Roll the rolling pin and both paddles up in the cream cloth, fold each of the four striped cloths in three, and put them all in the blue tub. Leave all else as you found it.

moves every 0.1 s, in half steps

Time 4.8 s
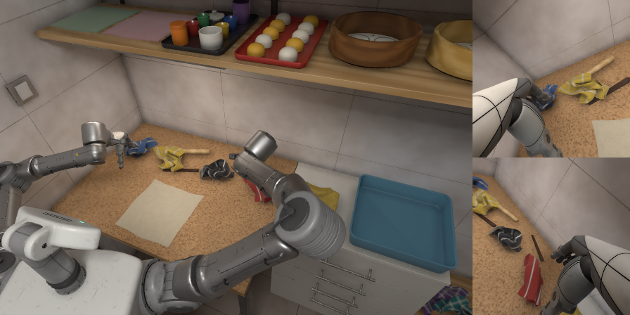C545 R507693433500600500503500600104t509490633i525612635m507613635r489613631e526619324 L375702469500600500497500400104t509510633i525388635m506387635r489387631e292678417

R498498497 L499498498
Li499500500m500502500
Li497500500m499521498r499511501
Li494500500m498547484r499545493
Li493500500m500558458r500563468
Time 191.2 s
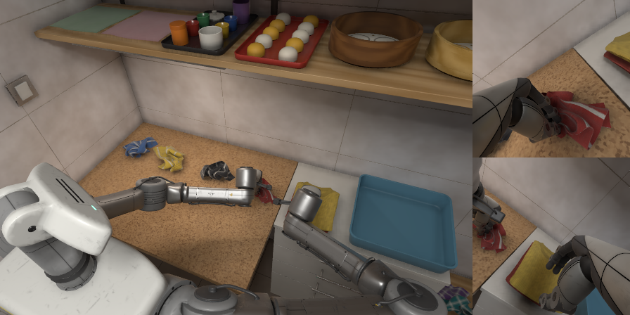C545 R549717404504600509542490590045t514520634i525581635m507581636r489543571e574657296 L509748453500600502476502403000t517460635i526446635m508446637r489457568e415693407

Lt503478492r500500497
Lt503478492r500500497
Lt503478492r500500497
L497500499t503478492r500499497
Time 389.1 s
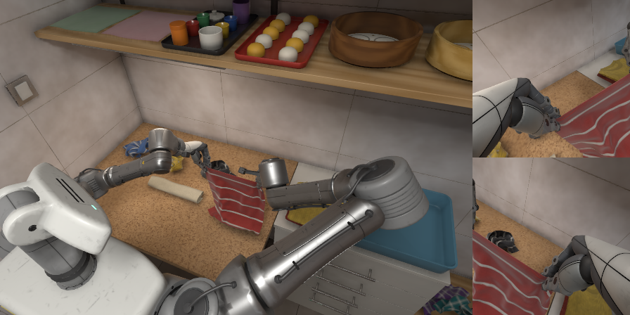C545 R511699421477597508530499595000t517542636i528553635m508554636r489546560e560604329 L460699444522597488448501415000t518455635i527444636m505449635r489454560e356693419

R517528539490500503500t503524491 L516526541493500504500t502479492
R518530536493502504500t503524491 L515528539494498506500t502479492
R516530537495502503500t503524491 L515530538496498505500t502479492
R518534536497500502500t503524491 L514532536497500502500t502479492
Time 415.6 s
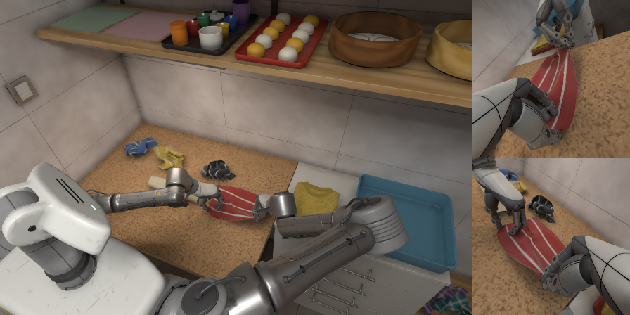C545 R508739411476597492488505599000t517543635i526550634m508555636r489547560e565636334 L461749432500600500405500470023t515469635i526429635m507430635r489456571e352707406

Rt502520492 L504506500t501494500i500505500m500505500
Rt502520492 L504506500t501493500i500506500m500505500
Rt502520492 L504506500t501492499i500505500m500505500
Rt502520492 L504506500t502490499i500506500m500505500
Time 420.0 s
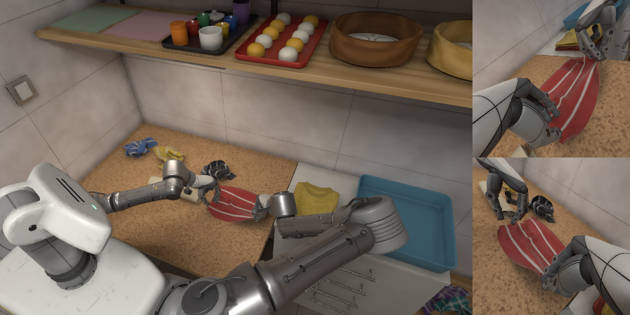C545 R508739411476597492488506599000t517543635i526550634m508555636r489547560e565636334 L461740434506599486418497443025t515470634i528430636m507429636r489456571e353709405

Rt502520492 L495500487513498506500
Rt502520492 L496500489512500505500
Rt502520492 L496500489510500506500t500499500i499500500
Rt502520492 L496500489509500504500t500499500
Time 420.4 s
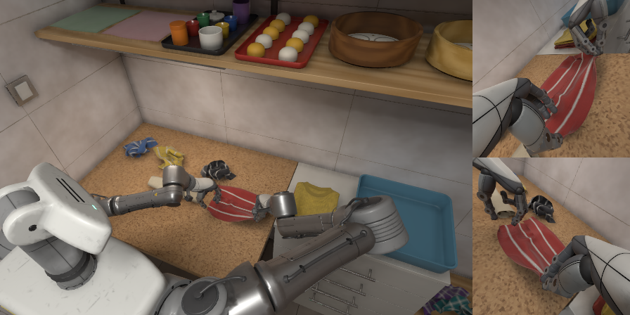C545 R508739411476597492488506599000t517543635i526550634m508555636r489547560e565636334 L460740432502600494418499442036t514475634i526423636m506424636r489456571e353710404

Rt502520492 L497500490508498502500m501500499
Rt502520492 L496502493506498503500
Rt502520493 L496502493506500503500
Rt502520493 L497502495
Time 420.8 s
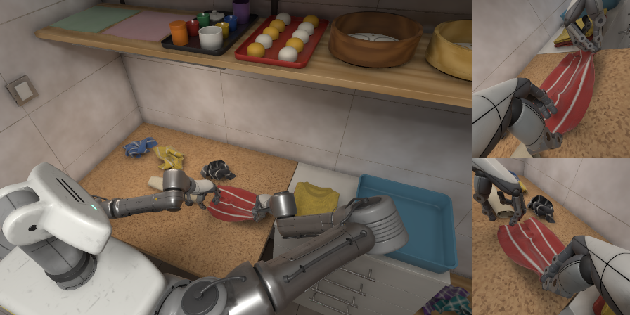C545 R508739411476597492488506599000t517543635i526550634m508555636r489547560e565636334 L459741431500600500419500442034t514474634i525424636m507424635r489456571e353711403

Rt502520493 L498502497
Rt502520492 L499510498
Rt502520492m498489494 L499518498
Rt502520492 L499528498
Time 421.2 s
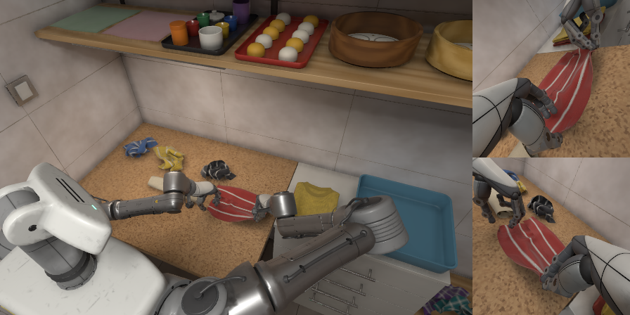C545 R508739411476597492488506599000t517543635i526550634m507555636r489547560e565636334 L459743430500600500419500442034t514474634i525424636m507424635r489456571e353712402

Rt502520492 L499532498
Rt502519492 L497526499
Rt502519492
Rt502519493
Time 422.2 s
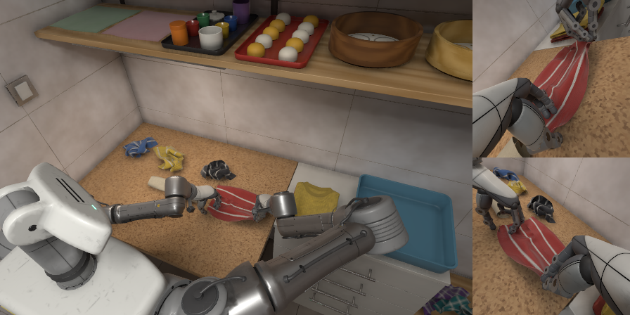C545 R508739411476597492488506599000t517544635i526551634m506555636r489547560e565636334 L459749430500600500419501442034t514474634i525424635m507424635r489456571e353714399

Rt502519493 L497508499
Rt502519493 Li501499500
Rt502519493
Rt502519493 Lt500501500
Rt502519493
Rt502519493
Rt502519493
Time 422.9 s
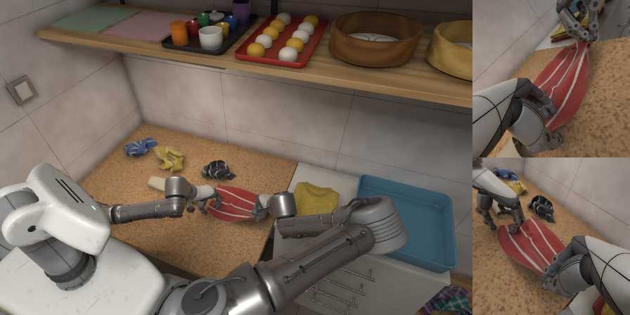C545 R508739411476597492488505599000t517544635i526551634m507555636r489547560e565636334 L459749430501600500419501442034t514475634i525425635m507424635r489456571e353714399

Rt502519493 L499506498t500497500i500503500m500503500
Rt502519493 L500506500t501496500i500504500m500504500
Rt502519493 L501506502
Rt502519493 L504506502t501495500i500504500m500504500
Rt502519493 L504506502i500504500m500504500
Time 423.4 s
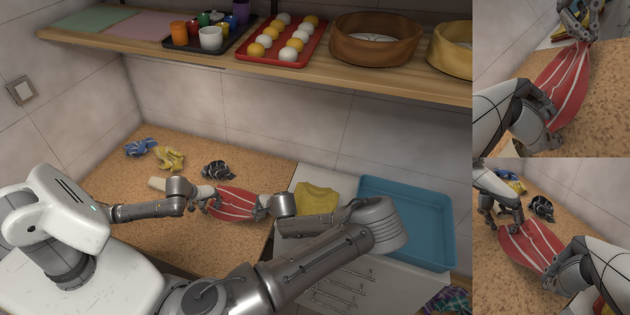C545 R508739411477597492488505599000t517544635i526551634m507555636r489547560e565636334 L460749431500600500419500442032t514476634i525428635m507428635r489456571e354714400

Rt502519493 L504506502t501493499i500504500m500504500
Rt502519493 L504504502t501492499i501504500m500504500
Rt502519493 L504504502i500504500m500504500
Rt502519493 L504504502t501495500i500504500m500504500
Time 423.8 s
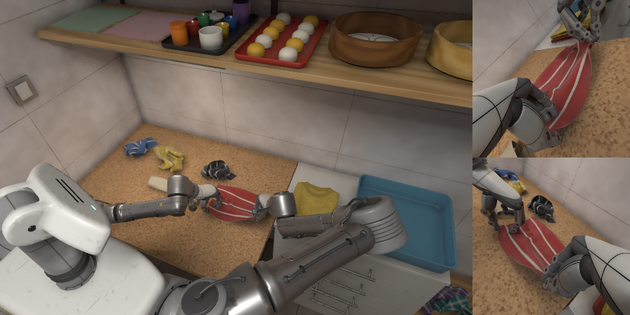C545 R508739411476597492488506599000t517544635i526551634m507555636r489547560e565636334 L461749432500600500419500442022t515472634i525433635m507434635r489456571e355714400

Rt502519493 L503504501t501495500i500504500m500504500
Rt502519493 L503504501i500504500m500504500
Rt502519493 L504506502t501492499i500504500m500504500
Rt502519493 Li500504500m500504500
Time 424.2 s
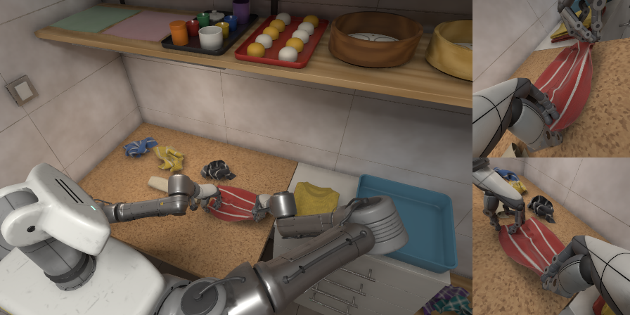C545 R508739411477597492488505599000t517544635i526551634m507555636r489547560e565636334 L462748432500600500418500442019t515474635i525438635m507439635r489456571e356714401

Rt502519493 L501504502t502490499i500504500m500504500
Rt502519493 Li500505500m500505500
Rt502519493 Lt501492500i500505500m500505500
Rt502519493 Lt501494500i500505500m500505500
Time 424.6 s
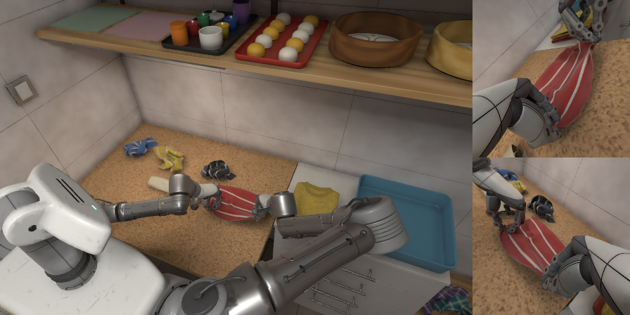C545 R508739411476597492488506599000t517544635i526551634m507555636r489547560e565636334 L463749433500600500419500442005t516465634i526443636m507444635r489456571e356714401

Rt502519493 Lt501495500i500505499m500505500
Rt502519493 Lt501493500i500506499
Rt502519493 Lt501493500
Rt502519493 Lt501495499i500502500
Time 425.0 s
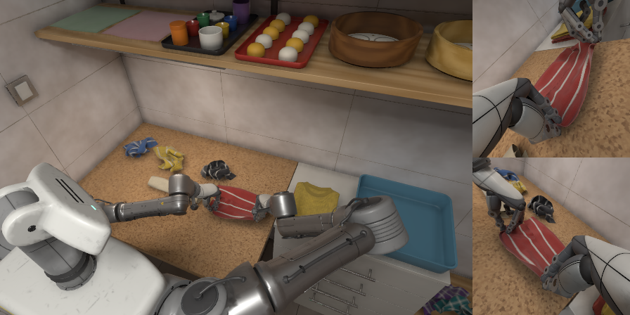C545 R508739411477597492488505599000t517544635i526551634m507555636r489547560e565636334 L462748433500600500419501442000t516463635i526447635m508447636r489456571e356714401

Rt502519493 Lt501489497i498503499m499506498
Rt502519493 Lt502482494i497507497m498509496r500500497
Rt502519493 Lt503477492i497509496m498511494
Rt502519493 Lt503477492r500500497
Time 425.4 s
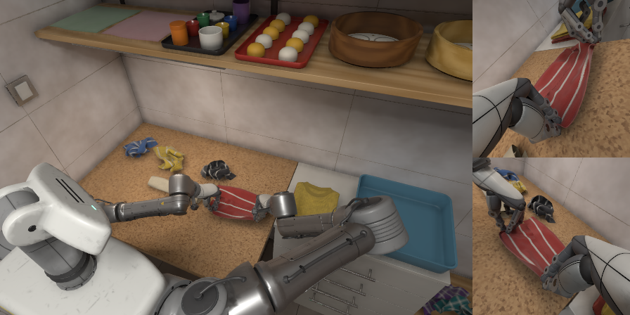C545 R508739411476597492488505599000t517544635i526551634m507555636r489547560e565636334 L463748433500600500418501442000t516461635i526448635m507447636r489456569e356714401

Rt502519493 Lt503478492r500500497
Rt502519493 Lt503478492i497508497r500500497
Rt502519493 L497500499t503478492r500500497
Rt502519493 L497502499t503478493r500499497
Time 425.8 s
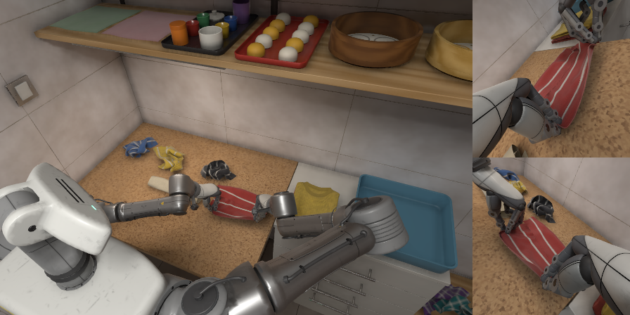C545 R508739411476597492488505599000t517544635i526551634m507555636r489547560e565636334 L462748433500600500418500442000t517461635i526449635m508448636r489456565e356714401

Rt502519493 L497504499t503478493r500499497
Rt502519493 L496502498t503478492r500499497
Rt502519493 L497498499t503478492
Rt502519493 L497496499t503478492r500499498
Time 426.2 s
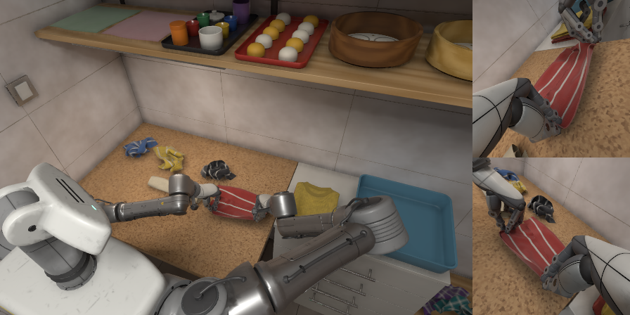C545 R508739411476597492488505599000t517544635i526551634m507555636r489547560e565636334 L462748433500600500419500442000t517460635i526449635m508447636r489455562e356714401

Rt502519493 L497490499t503478492
Rt502519493 L497486499499498498500t502478492r499499499
Rt502519493 L497482502495496498500t502478492
Rt502519493 L494480506489492497500t502478492
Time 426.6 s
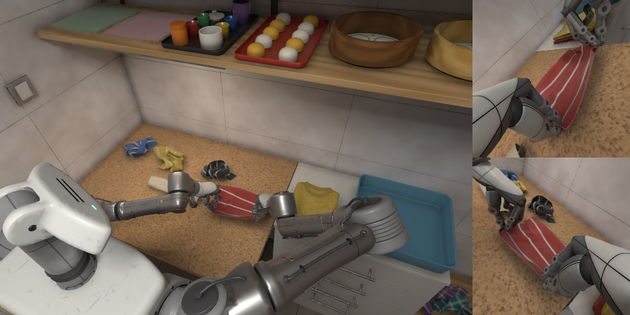C545 R508739411476597492488505599000t517544635i526551634m507555636r489547560e565636334 L462746433501600498420499440000t517460635i526449635m508447636r489454560e356713401

Rt502519492 L493476508484490493500t502478492
Rt502519492 L492476509483488491500t502478492
Rt502519493 L492476509483488491500t502478492
Rt502519493 L493478508484490493500t502479492
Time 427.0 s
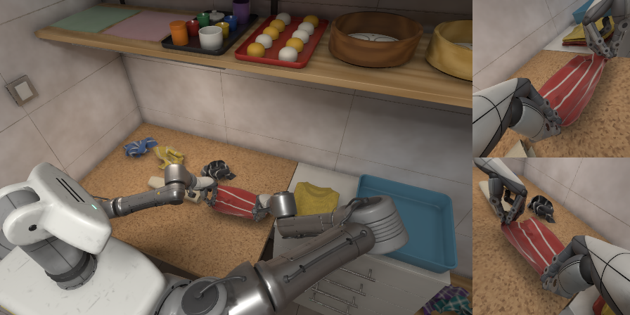C545 R508739411476597492488506599000t517544635i526551634m506555636r489547560e565636334 L461741435508599486425496434000t517460635i526449635m508447636r488454560e355712402

Rt502519493 L494484506488492495500t502479492
Rt502519493 Lt502479493
Rt502519493 Lt502479493
Rt502519493 L499498498t502479493
Rt502519493 Lt502479492
Rt502519493 Lt502479492
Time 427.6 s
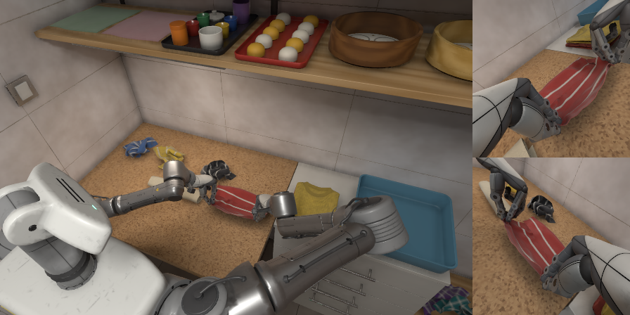C545 R508739411476597492488506599000t517544635i526551634m506555636r489547560e565636334 L461740435509598483426495432000t517460635i526449635m508447636r488454560e355712402

Rt502519493 Lt502479492
Rt502519493 Lt502479493
Rt502519493 Lt502479493
Rt502519493 Lt502479493
Rt502519493e506520490 Lt502479492
Rt502519493e510538478 Lt502479492
Rt502519493e511544475 Lt502479492
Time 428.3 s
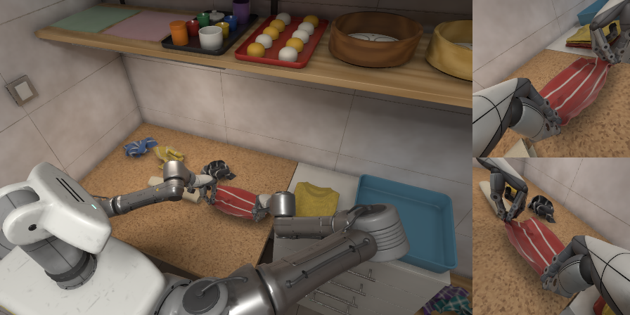C545 R508739411476597492488506599000t517544635i526551634m506555636r489547560e566640331 L461740435509598483426495432000t517460635i526449635m508447636r488454560e355712402

Rt502519493e510544473 Lt502479493
Rt502519492e509550472 Lt502479493
Rt502519492e507556471 Lt502479493
Rt502519493e506558469 Lt502479492
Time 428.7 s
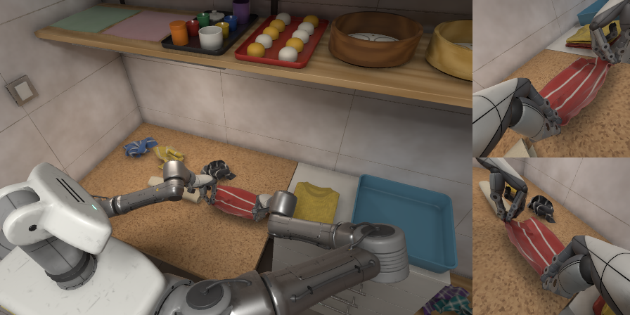C545 R508739411476597492488506599000t517544635i526551634m506555636r489547560e568650325 L461740435509598483426495432000t517460635i526449635m508447636r488454560e355712403

R497498499t502519493e503562469 Lt502479492
Rt502519493e498570469 Lt502479492
Rt502519493e494574469 Lt502479493
R500496500500502500500t502519493e492562477 L498496501498498501500t502479493
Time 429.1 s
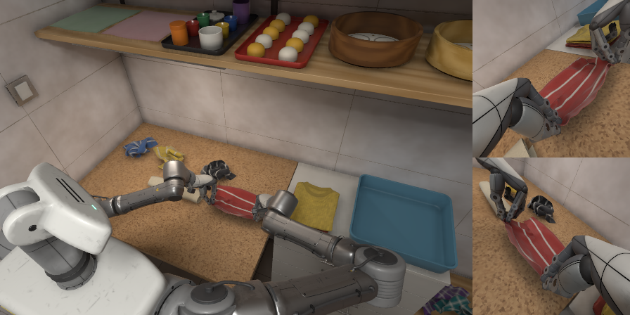C545 R508739411476597492488506599000t517544635i526551634m506555636r489547560e568663318 L461740435509598483426495432000t517460635i526449635m508447636r488454560e355712403

R503492505497508502500t502519493 L498490505496496500500t502479493
R504486511495512503500t502519493 L500482512494494501500t502479492
R507482517493514504500t502519493 L501478518489490501500t502479492
R510480522490518506500t502519493 L501478522488488502500t502479492
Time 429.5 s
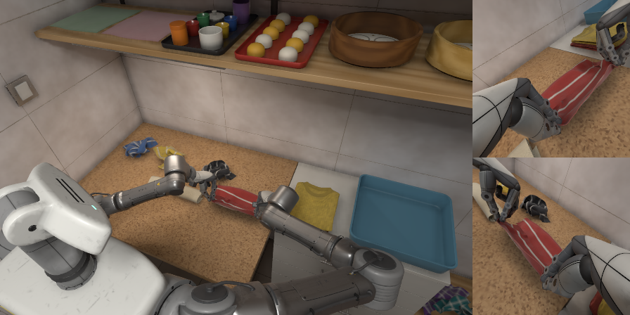C545 R509737414473596489496510599000t517544635i526551634m506555636r489547560e567666318 L461736438509597477431490429000t517460635i526449635m508447636r488454560e357710405

R512482525488520507500t502519493 L505480525486488503500t502479493
R512486530487520505500t502519493 L507486528485488506500t502479493
R516492532487520505500t502519493 L511490531485488506500t502479493
R515492535487518505500t502519493 L511492535487486505500t502479492
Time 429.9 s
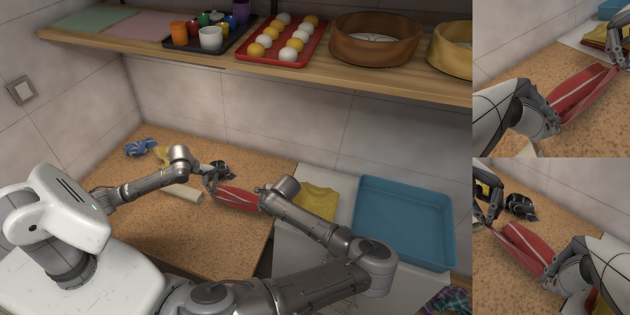C545 R512735420466593485510520597000t517544635i526551634m506555636r489547560e566664324 L463734444508594467438479425000t517460635i526449635m508447636r488454560e362707409

R514494533488516507500t502519492 L511494535486486503500t502479492
R514496533487516505500t502519492 L513498534489490504500t502479492
R514500533487512505500t502519493 L513502532490490506500t502479493
R516506532489510504500t502519493 L513506532490492506500t502479493
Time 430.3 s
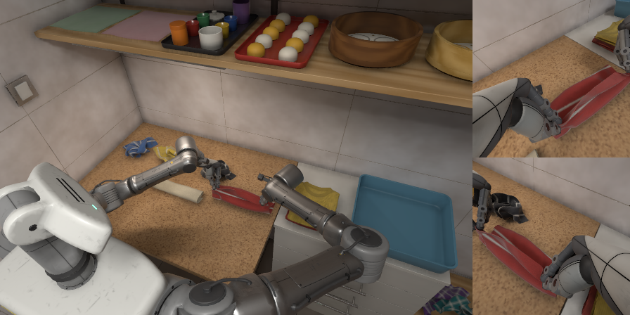C545 R515734427460589479518530594000t517544635i526551634m506555636r489547560e563663331 L466734451507591459445470422000t517460635i526449635m508447636r488454560e369703413

R515514531488508502500t502519493 L513512532490492506500t502479493
R512518530488506500500t502519493 L512518530491494508500t502479492
R510522526491504500500t502519493 L510520526492496507500t502479492
R508522523493502499500t502519493 L508522523496498505500t502479492
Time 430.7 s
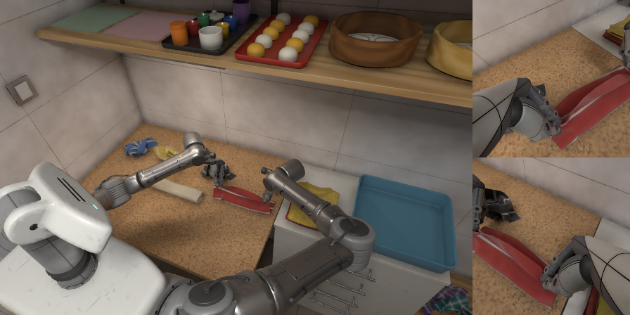C545 R518738433458587475521537591000t517544635i526551635m506555636r489547560e559664338 L468738456505588454449462423000t517460635i526449635m508447636r488454560e377700415

R508522518494500501500t502519492 L508522518497500502500t502479492
R505520513496500500500t502519492 L505522513497500502500t502479493
R502518508497500499500t502519492 L503516510t502479493
R502512503t502519493 L503510505t502479493
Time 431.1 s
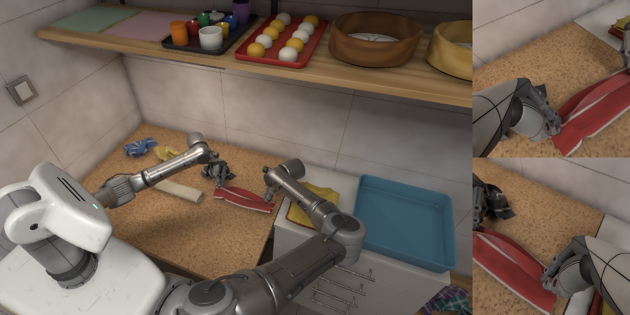C545 R519743436457586471521541589000t517544635i526551635m506555636r489547560e555666343 L470742460504587451449459424000t517460635i526449635m508447636r488454560e381698416

Rt502519493 L500504500501500502500t502479492
Rt502519493 Lt502479492
R497498499t502519493 Lt502479492
Rt502519493 Lt502479492
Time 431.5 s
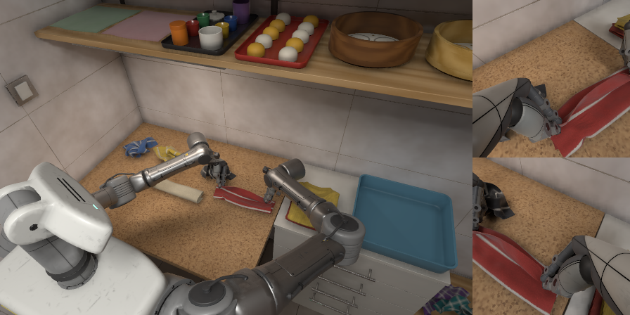C545 R520744436458586471521540589000t517544635i526551635m506555636r489547560e555666343 L470743460503587451450459424000t517460635i526449635m508447636r488454560e381698416

Rt502519492 Lt502479492
Rt502519492 Lt502479493
Rt502519492 Lt502479493
R499496498t502516494i497495498m499491495 Lt502481493i498506498m498508495
R500496500t500505497i499503500m500501497r500498504 L498496501t500493497i500493502m499498498r501501504
R501494502t498490499i501515501m501514499r500497508 L499494503t499507499i501484502m499484500r501501506
R501494502t497483500i501518501m501518499r500499508 L500494504t498513499i501479502m500483499r501503508
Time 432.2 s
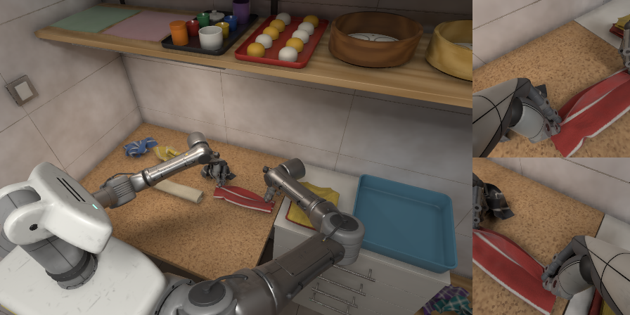C545 R520743437458586471521540589000t518545634i526554635m506557635r489545563e555666344 L470743460503587451450459424000t517459635i526447635m507445635r489455562e382698416

R501494502t497482501i500518501m501518501r500499506 L500494504t498515500i500482499m500482500r500502507
R501494502t498490501i499510500m500508501r500499504 L499494503t499509500m500491500r500501505
R502494503t500497500 L499494503i499496499m500496500
R502494503m500499500 L499494503
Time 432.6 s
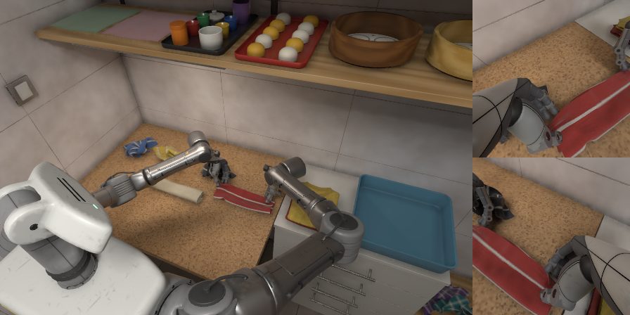C545 R520743438458586471521540589031t515527634i526573636m507575636r489543571e555666344 L470742461503587451450459424031t515473634i526426635m507426635r489457571e382697416

L499494503m500501500
Lt500499500
hold
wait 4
L498496497
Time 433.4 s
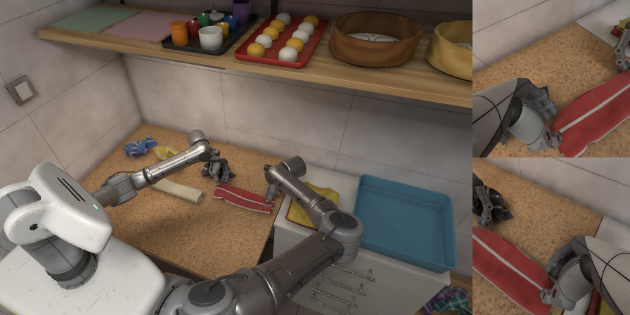C545 R521742438458586471521540589030t515527634i525574635m507574635r489543571e554666344 L470742462503587451450459424030t515472634i525426635m507427635r489457571e383697417

hold
hold
hold
R505492502e494496510 L498494505501500497500
R511486507503500501500e495492512 L500486512502500496500
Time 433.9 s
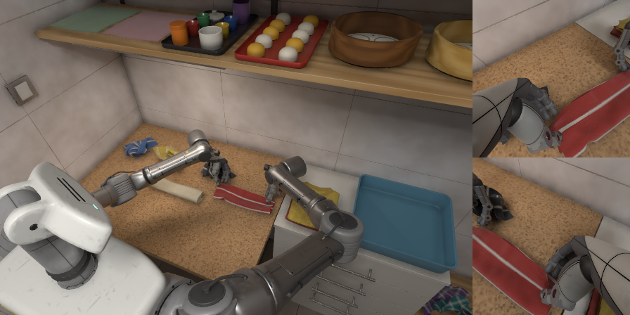C545 R521742438458586471521540589030t515527634i525574635m507574635r489543571e554665345 L470741462503587451450460424030t515472634i525426635m507427635r489457571e382697417

R514480513506500499500 L498480517504500495500
R512476514508500498500 L496474518506500494500
R509468508510500497500 L490468515510498494500
R502462503513498495500 L483462510513498495500
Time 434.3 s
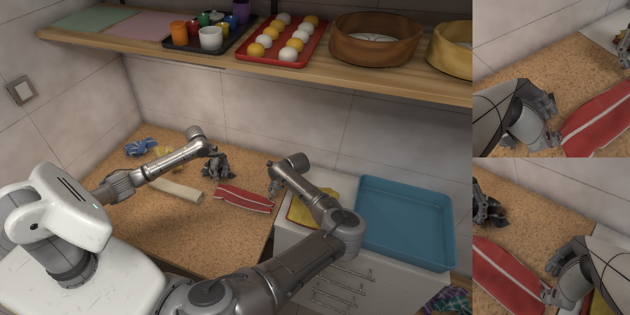C545 R524738441459588475521536591030t515527634i525574635m507574635r489543571e556663344 L470736466507589456449465422030t515472634i525426635m507427635r489457571e381695418

R496456500516498491500 L475458505515498494500
R490452499517500490500 L470454503517498493500
R484450500521500488500 L462454501519498494500
R479448500524498489500 L458452499522498494500
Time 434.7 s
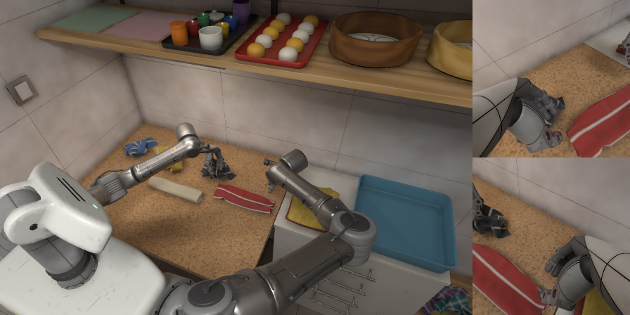C545 R523728442465593487523522595030t515527634i525574635m507574635r489543571e559660339 L464728468511594467449477417030t515472634i525426635m507427635r489457571e372696418

R477448499524498489500 L454452496522498494500
R475452500523498487500e508496486 L455456493520498495500e448498497
R478458501519500489500e505496493 L461464492517498497500
R480468502516500491500 L470470492513500499500
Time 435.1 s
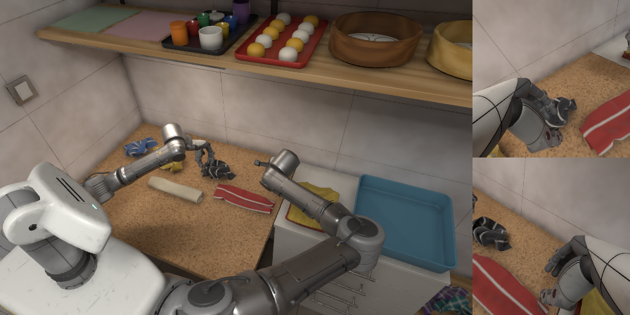C545 R519719443474597502523505597030t515527634i525574635m507574635r489543571e562659335 L456719468515597482450492414030t515472634i525426635m507427635r489457571e360697416

R488482500 L483484494507500501500
hold
L499498498500500500500
L499498498
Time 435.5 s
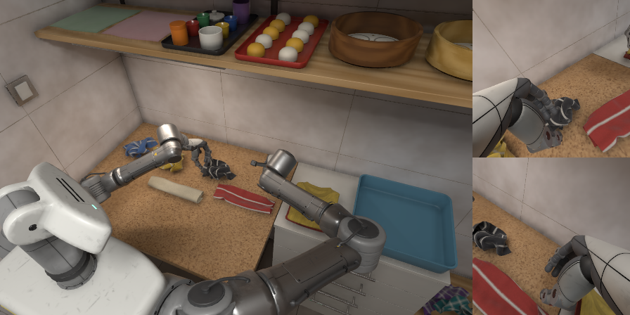C545 R518717444476597505523501597030t515527634i525574635m507574635r489543571e562659335 L454717467515598485450495414030t515472634i525426635m507427635r489457571e358697416

hold
hold
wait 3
R486500503502502503500 L487496501502500499500
R471500510505504509500 L473494501502500496500
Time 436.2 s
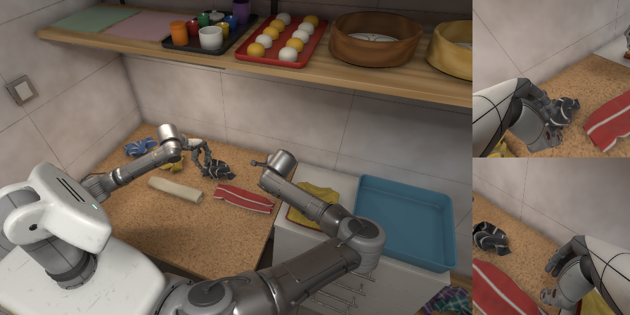C545 R518717444475597505523501597030t515527634i525574635m507574635r489543571e562659335 L454717467515598485450495414030t515472634i525426635m507427635r489457571e357697416

R454502517507508512500 L461494504502500496500
R446504522507510517500 L452494504504500495500
R434504526508512518500 L442490507504500495500
R429504529509512520500 L437490506506500494500
